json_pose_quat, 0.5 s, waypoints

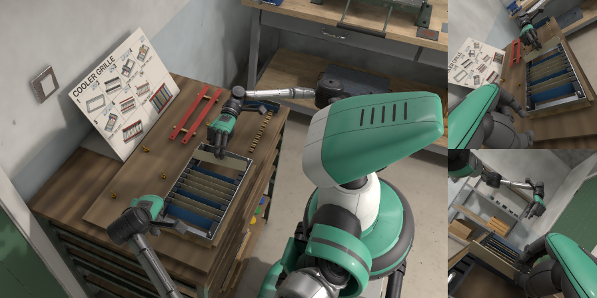R 461 -105 91, -7 65 -76, 0 76 65, 0, tips 15 40 123, 24 53 125, 7 52 125, -10 43 56, -22 42 51. L 471 257 200, 0 -6 -100, -33 94 -6, 12, tips 15 -28 124, 15 -66 126, 7 -44 74, -10 -40 66, -21 -39 60. Base. Camera 121 662 1080, 26 -60 -75, -91 -40 1
{"right": {"position": [0.461, -0.105, 0.091], "rotation": [0.034, 0.010, -0.938, -0.346], "gripper": 0.000, "thumb": [0.015, 0.040, 0.123], "index": [0.024, 0.053, 0.125], "middle": [0.007, 0.052, 0.125], "ring": [-0.010, 0.043, 0.056], "little": [-0.022, 0.042, 0.051]}, "left": {"position": [0.471, 0.257, 0.200], "rotation": [0.004, 0.168, -0.985, 0.029], "gripper": 0.012, "thumb": [0.015, -0.028, 0.124], "index": [0.015, -0.066, 0.126], "middle": [0.007, -0.044, 0.074], "ring": [-0.010, -0.040, 0.066], "little": [-0.021, -0.039, 0.060]}, "base": [0.000, 0.000, 0.000]}

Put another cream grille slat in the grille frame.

{"right": {"position": [0.463, -0.101, 0.085], "rotation": [0.024, 0.005, -0.939, -0.344], "thumb": [0.017, 0.054, 0.118], "index": [0.022, 0.046, 0.122], "middle": [0.006, 0.045, 0.121]}, "left": {"thumb": [0.015, -0.027, 0.124], "index": [0.015, -0.066, 0.125], "ring": [-0.010, -0.041, 0.066]}}
